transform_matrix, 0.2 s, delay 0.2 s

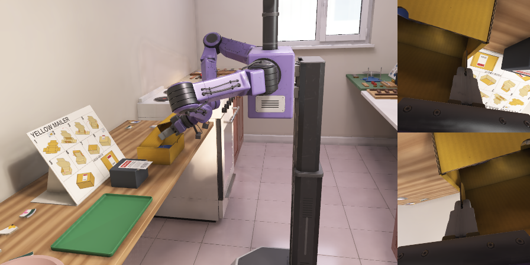R 497 -116 971, 85 -5 -52, 10 99 6, 2. L 504 80 971, 85 -1 -52, -3 100 -7, 2. Base. Camera 34 1479 1439, 20 -93 -30, -98 -20 -5
right matrix: -0.512 0.101 0.853 0.497 0.107 0.993 -0.054 -0.116 -0.852 0.063 -0.519 0.971; gripper: 0.002
left matrix: -0.522 -0.035 0.852 0.504 -0.078 0.997 -0.007 0.080 -0.849 -0.070 -0.523 0.971; gripper: 0.002
base: 0.000 0.000 0.000

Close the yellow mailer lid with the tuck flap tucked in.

right matrix: -0.465 0.105 0.879 0.492 0.120 0.991 -0.055 -0.115 -0.877 0.080 -0.473 0.964; gripper: 0.000
left matrix: -0.466 -0.038 0.884 0.499 -0.083 0.997 -0.001 0.080 -0.881 -0.073 -0.468 0.963; gripper: 0.000
